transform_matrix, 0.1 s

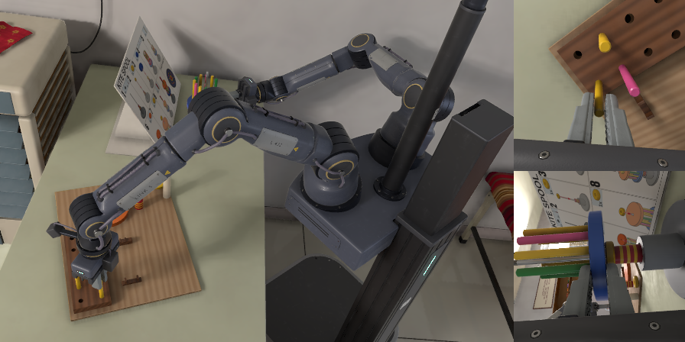R 577 110 110, 19 98 0, 0 0 -100, 14. L 198 741 91, 1 -1 -100, 51 -86 1, 11. Base. Camera -441 1001 1100, 49 -54 -69, -64 -75 14
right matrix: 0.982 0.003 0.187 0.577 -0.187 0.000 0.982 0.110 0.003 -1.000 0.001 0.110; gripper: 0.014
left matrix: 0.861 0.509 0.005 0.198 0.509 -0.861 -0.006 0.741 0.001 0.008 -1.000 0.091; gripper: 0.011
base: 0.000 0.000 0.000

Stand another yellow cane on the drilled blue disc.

right matrix: 0.982 0.003 0.187 0.577 -0.187 0.003 0.982 0.111 0.003 -1.000 0.004 0.110; gripper: 0.000
left matrix: 0.861 0.509 0.006 0.198 0.509 -0.861 -0.004 0.740 0.003 0.007 -1.000 0.091; gripper: 0.000
